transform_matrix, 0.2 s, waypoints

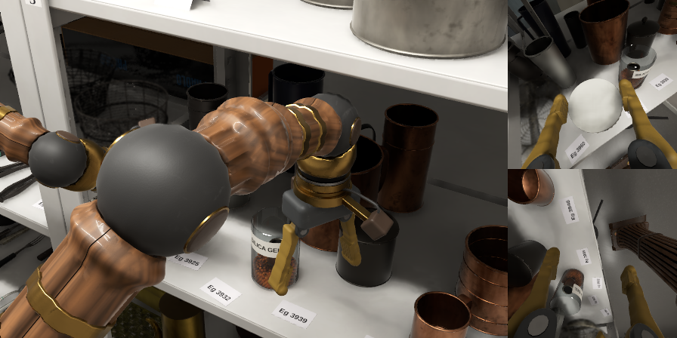R 515 -355 140, -1 0 -100, -88 47 1, 100. L 561 -100 146, 78 -31 -55, -37 -93 0, 83. Camera -46 -611 670, 72 45 -53, 53 -85 0
right matrix: -0.473 -0.881 -0.007 0.515 -0.881 0.473 0.005 -0.355 -0.001 0.008 -1.000 0.140; gripper: 0.100
left matrix: 0.510 -0.371 0.776 0.561 -0.202 -0.929 -0.311 -0.100 0.836 0.002 -0.549 0.146; gripper: 0.083

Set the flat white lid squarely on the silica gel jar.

right matrix: -0.481 -0.877 -0.004 0.515 -0.877 0.481 0.005 -0.355 -0.003 0.006 -1.000 0.139
left matrix: 0.514 -0.371 0.773 0.562 -0.206 -0.929 -0.309 -0.100 0.833 0.000 -0.554 0.146; gripper: 0.068
